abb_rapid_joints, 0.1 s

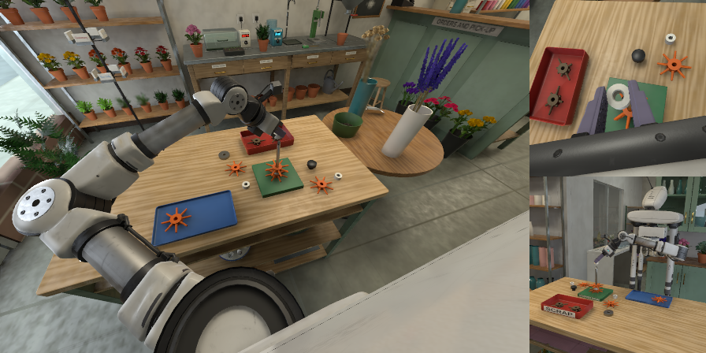R joints -46 95 72 118 79 59 -4, 687 -245 228, 22 -67 -71, -95 -32 0, 27. Torso joints 630. Base. Camera 243 -28 560, 62 -24 -75, -36 -93 0
MoveAbsJ [-45.6,95.1,71.6,118.2,79.3,58.8,-3.9], vmax, fine, tool0;
g_MoveTo 26.8;
Set_torso [630.3];
Set_base [0.0,0.0,0.0];

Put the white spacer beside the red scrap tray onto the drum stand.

MoveAbsJ [-45.7,94.5,72.7,119.4,80.6,57.9,-4.8], vmax, fine, tool0;
g_MoveTo 0.3;
